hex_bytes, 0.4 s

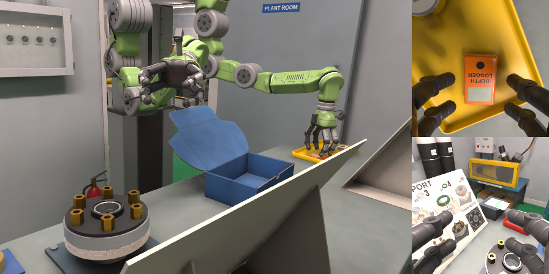R -69 87 610, -13 26 -96, -99 0 13, 60, tips 19 -38 147, 18 37 147, -18 37 146, -18 -38 146. L 433 348 1134, 0 100 1, 32 1 -95, 57, tips 19 36 146, 18 -36 147, -18 -37 147, -18 37 147. Base. Camera 1269, 1 27 96, 100 -5 0

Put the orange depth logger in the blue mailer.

80080080080080080086180080080080080080080080080080080080080B8058D28008008009258007F680080080C7FF80081E8008007E2800800800800
